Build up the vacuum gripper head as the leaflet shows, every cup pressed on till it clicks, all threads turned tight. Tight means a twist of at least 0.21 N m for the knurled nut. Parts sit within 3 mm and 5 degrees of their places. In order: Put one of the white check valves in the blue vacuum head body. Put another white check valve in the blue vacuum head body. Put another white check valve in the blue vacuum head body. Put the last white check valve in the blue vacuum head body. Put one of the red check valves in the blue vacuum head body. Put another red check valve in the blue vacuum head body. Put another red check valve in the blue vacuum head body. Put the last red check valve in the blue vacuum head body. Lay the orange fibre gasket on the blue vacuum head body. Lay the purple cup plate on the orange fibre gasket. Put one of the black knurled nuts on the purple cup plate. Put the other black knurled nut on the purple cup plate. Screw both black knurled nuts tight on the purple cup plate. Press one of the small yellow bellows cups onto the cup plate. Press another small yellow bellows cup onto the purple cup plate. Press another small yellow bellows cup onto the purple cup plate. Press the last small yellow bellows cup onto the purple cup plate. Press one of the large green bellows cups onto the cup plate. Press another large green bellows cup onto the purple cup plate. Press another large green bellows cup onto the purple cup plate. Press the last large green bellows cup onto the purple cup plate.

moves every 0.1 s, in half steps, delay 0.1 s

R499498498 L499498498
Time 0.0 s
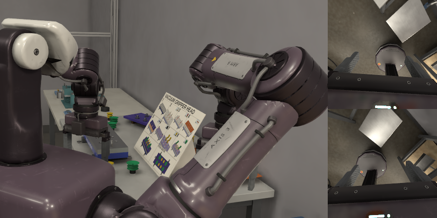C513 R537593473500600500590500457110e544523398 L449604525500600500590500457110e383526486

R499496498 L499496498
R499490498e500492506 L497490499e505492502
R497482497e500482506 L497482499e503482503
R497472497e499472504 L499472496e503474503
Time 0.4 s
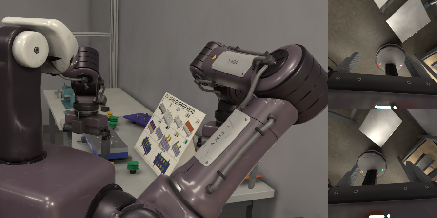C513 R537592473500600500590500457110e544522398 L449602525500600500590500457110e384525486

R499464498e500464506 L499464496e505466502
R499456498e498458507 L499458498e505460502
R499450498e496456506 L499450498e506456500
R497446499e494454506 L497446499e508456497
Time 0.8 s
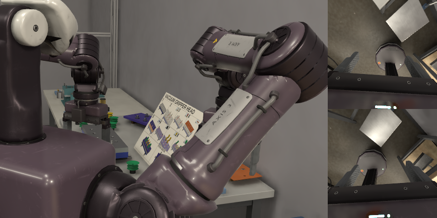C513 R537583473500600500590500457110e544515398 L449593525500600500590500457110e384517486

R497454497e496458506 L497452499e506458500
R497460497e498460505 L499460496e505462502
R499460498e498462507 L499462496e505462502
R499460498e500462506 L499462498e505464502
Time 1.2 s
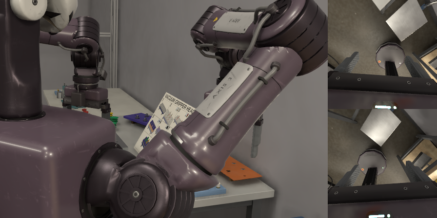C513 R537573473500600500590500457110e543505397 L449583525500600500590500457110e384507486

R499460498e500462506 L497460499e505462502
R499462498e500460506 L497460499e505462502
R497460497e498460507 L499458498e505462502
R497460497e498460507 L499460496e505462502
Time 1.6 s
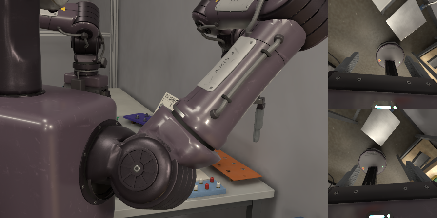C513 R537564473500600500590500457110e543496398 L449574525500600500590500457110e384499486

R499456498e498460507 L499458496e505460502
R499458498e500460506 L497460499e505460502
R497460499e500460506 L497460499e505460502
R497458497e498460507 L499458498e505460502
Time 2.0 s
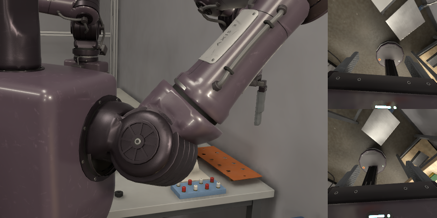C513 R537555473500600500590500457110e543487398 L449565525500600500590500457110e384490486

R499460496e498460507 L499458498e506462504
R499460498e498460507 L499460496e506462504
R499456498e498460507 L499458496e505460502
R497458497e498460507 L497458499e507460502
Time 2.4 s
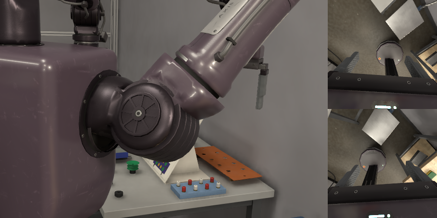C513 R537546473500600500590500457110e543478398 L449556525500600500590500457110e384481486

R497462497e500462506 L497460499e505462502
R499460498e498460507 L499458496e505462502
R499460498e498460507 L499460496e505462502
R499458496e498460507 L497460499e507462502
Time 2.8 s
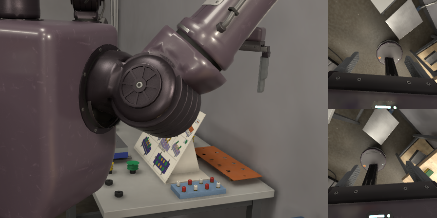C513 R537537473500600500590500457110e543469398 L449547525500600500590500457110e384472486

R497460497e500462506 L497462499e507462502
R497464499e503462508 L499466496e506464504
R499472498e505466507 L499472496e505466507
R499482498e503478508 L499482498e504478505
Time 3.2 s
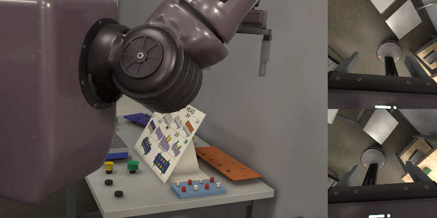C513 R537529473500600500590500457110e543460397 L449539525500600500590500457110e384463486

R499492496e500490506 L497492499e505492502
hold
L499496496
L499496496
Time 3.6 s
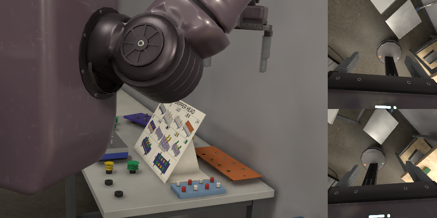C513 R537528473500600500590500457110e544457397 L449538525500600500590500457110e383460486

hold
hold
R497498499 B501502500
B504507498
B509513497
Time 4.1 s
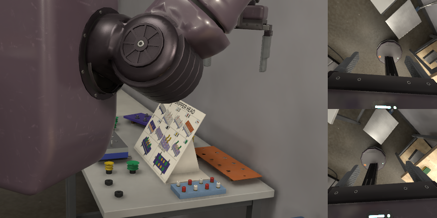C513 R537528473500600500590500457110e544457398 L449538525500600500590500457110e383460486

B513519496
B516524494
B520530493
B524535492
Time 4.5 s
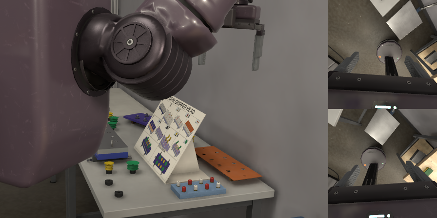C513 R533528480500600500590500456110e539457405 L446538533500600500590500455110e380460495

B526540490
B529544489
B532547489
B534550488
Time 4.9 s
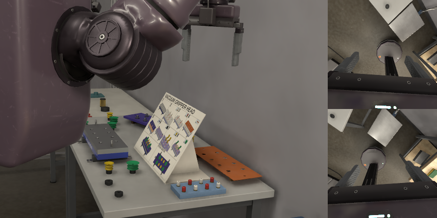C513 R525528495500600500588500453110e528457420 L440538551500600500588500453110e372460515

B535553487
B537555487
B539557487
B539558486
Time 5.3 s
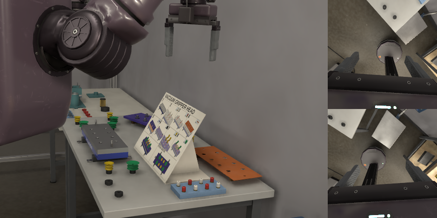C513 R515528516500600500586500450110e515457441 L431538575500600500586500450110e363460542

B539559486
B539558486
B538556487
B537555487
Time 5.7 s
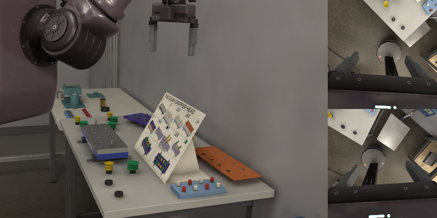C513 R504528541500600500584500446110e501457464 L423538603500600500584500446110e353460572

B535553487
B533550488
B531547489
B529543490
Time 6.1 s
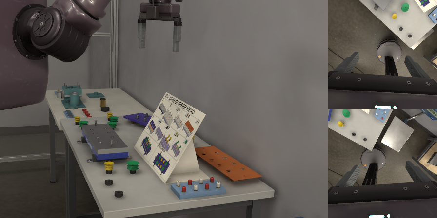C513 R495528563500600500582500443110e490457486 L417538628500600500582500443110e346460600

B526539491
B523534492
B520529493
B516523494
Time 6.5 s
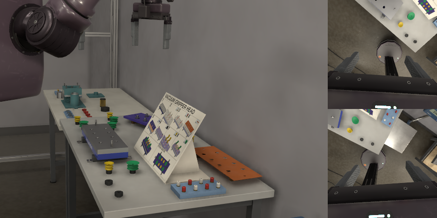C513 R489528580500600500580500440110e481457503 L413538647500600500580500440110e341460621

B511517496
B507512497
B504506499
B503503499
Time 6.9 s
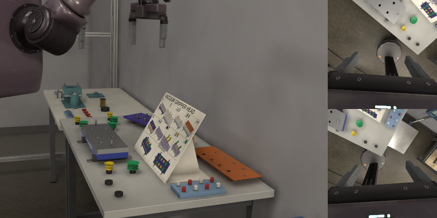C513 R486528588500600500579500439110e478457511 L411538656500600500579500439110e339460631

B505505498
B511510496
B517516494
B522521492
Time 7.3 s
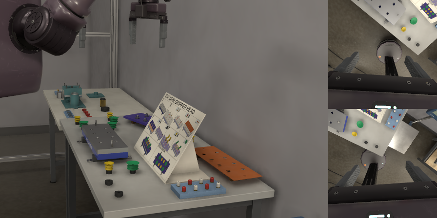C513 R487527588500600501579500439110e477457514 L412537657500600500579500438110e340460635

B527526490
B532529489
B536533488
B539536486
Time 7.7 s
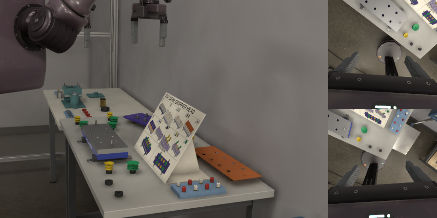C513 R487528603500600500577500436110e475457528 L414538674500600500577500436110e341460652

B542539484
B545541484
B546542484
B547543483
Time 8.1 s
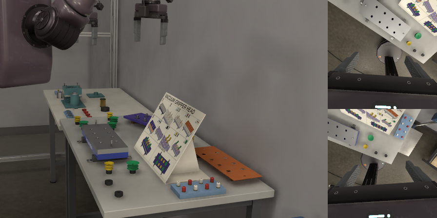C513 R488528622500600500574500433110e473457548 L419537697500600500574500433110e345460679

B548544483
B548544483
B547543483
B545541484
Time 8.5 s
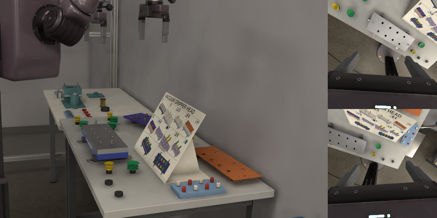C513 R490528646500600500570500429110e472457572 L425538724500600500570500429110e350460709

B542539485
B540537486
B537534487
B533530488
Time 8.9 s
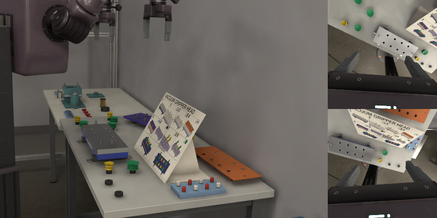C513 R494528666500600500567500426110e471457593 L432538747500600500567500426110e357460736

B528526490
B523522492
B519518493
B513512495
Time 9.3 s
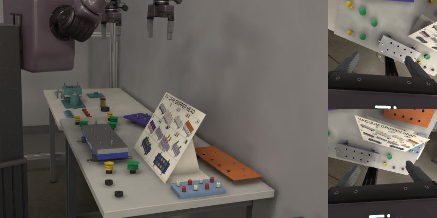C513 R496528680500600500564500424110e472457607 L438538763500600500564500424110e362460754

B507507497
hold
hold
hold
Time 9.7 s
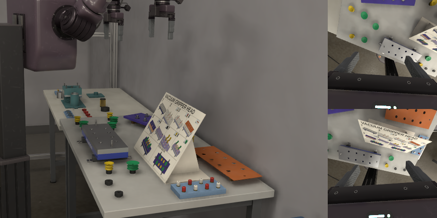C513 R497528684500600500564500423110e472457611 L439538768500600500564500423110e363460760

hold
hold
hold
hold
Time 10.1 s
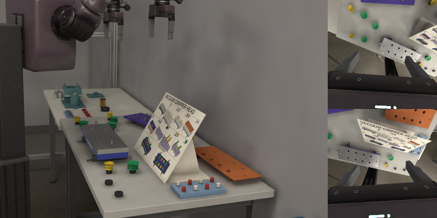C513 R497527683500600500564500423110e472457612 L439538767500600500564500423110e364460759

hold
hold
hold
hold
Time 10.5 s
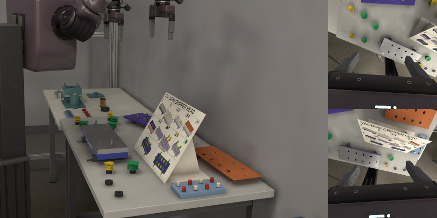C513 R497528683500600500564500423110e472457611 L439538767500600500564500423110e364460759

R501500497
R504500492
R508500487499502498500
R512500479499502496500
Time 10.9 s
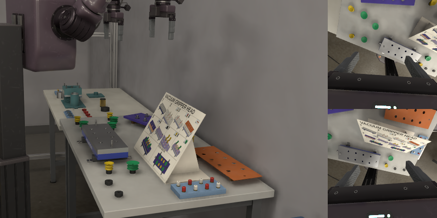C513 R498528683500600500564500423110e472457611 L440538767500600500564500423110e364460759

R515500469499502496500e491494493
R516502462497502497500e488492490
R521502457496502495500e490494489
R525504451496504495500e489496483
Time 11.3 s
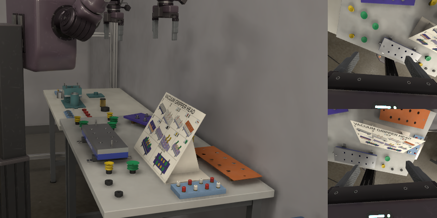C513 R502528677502600498562497422110e470457608 L439538767500600500564500423110e364460759

R525504446496504495500e488498479
R525506438496504495500e485498476
R524508432497504497500e484498474
R522510426497504497500e484500472
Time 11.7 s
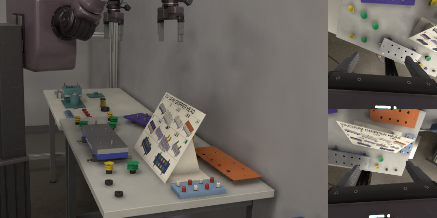C513 R508530665506600496560493420110e467456601 L440538767500600500564500423110e364460759

R520514419495506498500e482502468
R516516416496506499500e482504468
R509522414496504501500e481506464
R505526413496504501500e480508462
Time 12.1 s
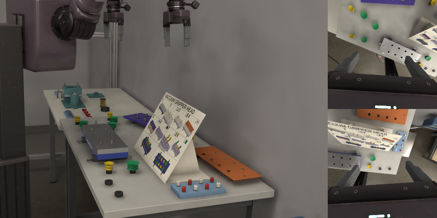C513 R513533647506600493557491418110e462457592 L440538767500600500564500423110e364460759

R499532413497502503500e481512460
R491536414499502504500e481516458
R483542417502502506500e480520456
R481546422505504507500e482526455
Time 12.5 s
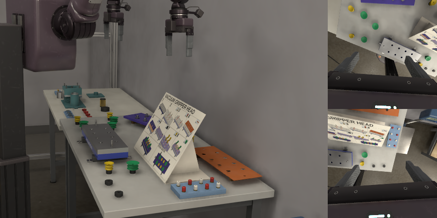C513 R514540628503600492555491417110e457460581 L440538767500600500564500423110e364460759

R478550432507504508500
R475552441509504507500
R476554451510504505500e487550452
R475558466512504504500e493562450 L496500501
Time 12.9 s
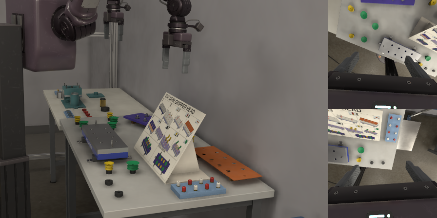C513 R510552612497600498553500415110e452468570 L440538767500600500564500423110e364460759

R478560480515504505500e497562456
R478560493515500505500e502564463
R479560506512498504500e508568469
R479560518512496504500e512570474
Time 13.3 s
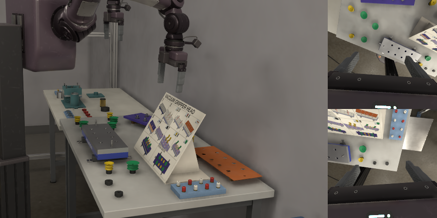C513 R506566607493599509552511415110e450481559 L440538767500600500564500423110e364460760

R478558527512492504500e517568481
R478556533510490505500e524566489
R478552540510488503500e527562497
R480548545509484501500e528560501
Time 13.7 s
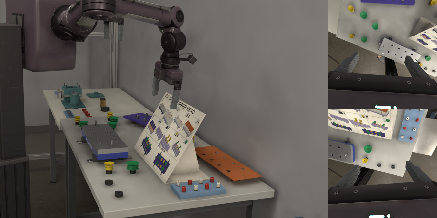C513 R502579612489598518555521419110e452496555 L440538767500600500564500423110e364460760

R481542549507482502500e534556505
R481538549504482501500e536546511
R483532548504480499500e536540512
R483528547501478497500e538536518
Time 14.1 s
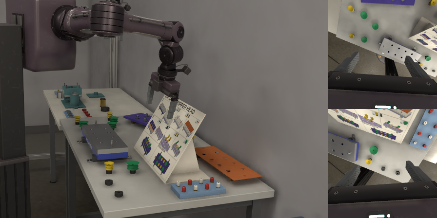C513 R498590623485597521565526429110e459508556 L440538767500600500564500423110e364460760

R486522545501478496500e540526522
R488520538501478496500e538522523
R491514533498480494500e535514526
R493512528495480493500e535508526
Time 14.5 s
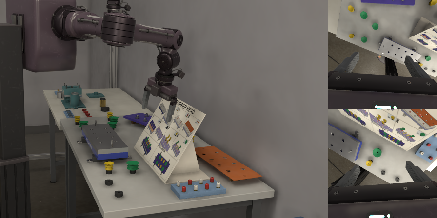C513 R495596633483597519577525441110e466514560 L440538767500600500564500423110e364460759

R496510525495480491500e533504526
R499508520495482491500
R502504516495482491500
R502502512495482491500
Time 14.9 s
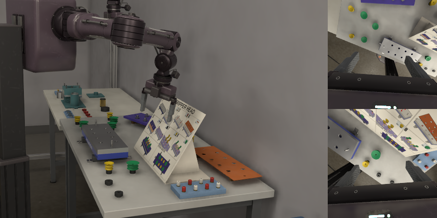C513 R495598638487598513586518453110e473516565 L440538767500600500564500423110e364460759

R505500507494484489500e523492522
R506500504493488492500e519492519
R506500504493490492500e519496519
R507498502495490491500e517486517 Le506504500
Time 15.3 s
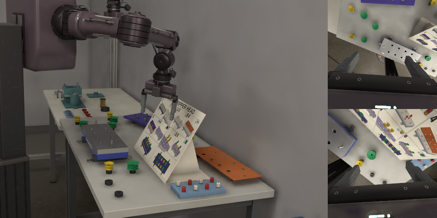C513 R497599640492599507592510463110e477514569 L440538767500600500564500423110e364459760

R506496500495490493500
R509492497495490491500
R507494495493492492500
R501498497496496495500
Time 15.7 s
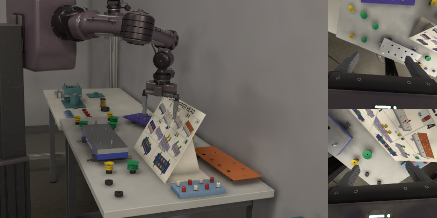C513 R499599640497600503595503470110e479513571 L440538767500600500564500423110e364460760

R500498500497498497500e507488508
R500496500497498499500e508486510
hold
hold
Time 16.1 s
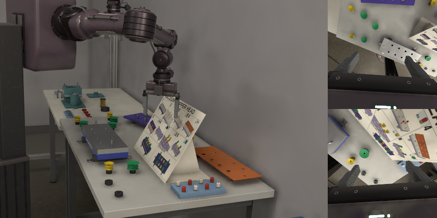C513 R500598640500600500596500472110e480511572 L440538767500600500564500423110e364460760

hold
hold
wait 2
R494498500
R494496500
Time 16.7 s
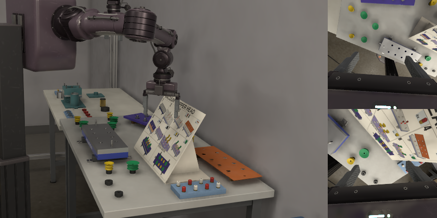C513 R500598640500600500596500472110e480511572 L440538767500600500564500423110e364460760

hold
hold
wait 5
R515510478500502500460
R534524454500506500460
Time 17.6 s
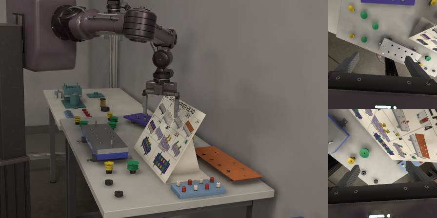C513 R500598640500600500596500472110e480511572 L440538767500600500564500423110e364460760

R545534437500510500460
R553538428500510500500
R556540425499510498500
R555538427499510498460
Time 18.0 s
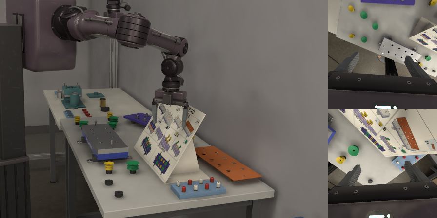C513 R510605627499600500594501466097e475516567 L440538767500600500564500423110e364460760

R555538429499510498460
R558540430499510498460
R560542436499508498500
R565544443499506498500
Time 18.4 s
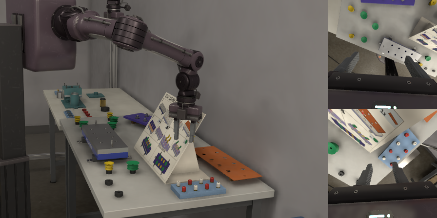C513 R523615611499600500591501459040e473517566 L440538767500600500564500423110e364460760

R570548454499506498500e543498544 Le506500498
R573550467e551510560
R579560489502500499500
R576558511501496497500
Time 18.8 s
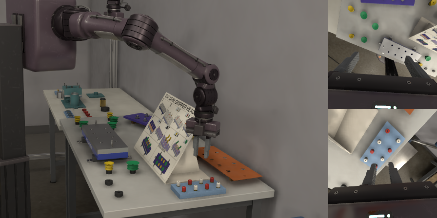C513 R539626600499600499590500455029e482516575 L440538767500600500564500423110e364460760

R562552518499496498500
R544544516499496498500
R520524510
hold
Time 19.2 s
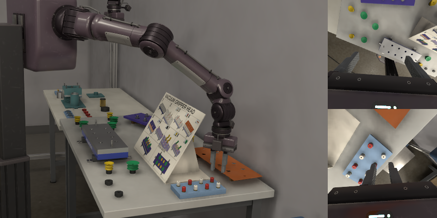C513 R554638603499600500591501458029e493524593 L440538767500600500564500423110e363460760

R496496499
hold
R497502503
R497526503
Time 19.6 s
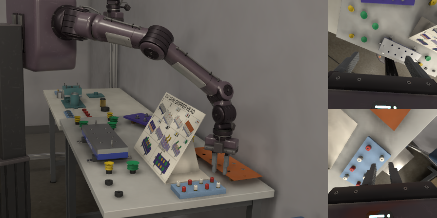C513 R555639603500600500591500458029e493525594 L439537767500600500564500423110e363460760

R494548502
R494550500
R496540499
R494520500
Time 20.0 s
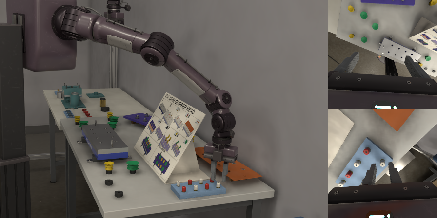C513 R555648603500600500591500458029e493531599 L440538767500600500564500423110e364460760

hold
R496496499
R498496501500500500480
hold
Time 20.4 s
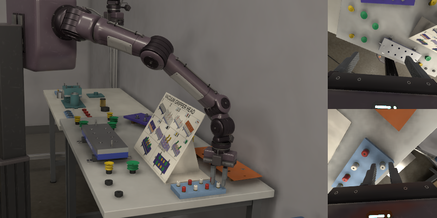C513 R554651603500600500591500458029e493534601 L440538767500600500564500423110e363460760

R496498499
hold
hold
hold
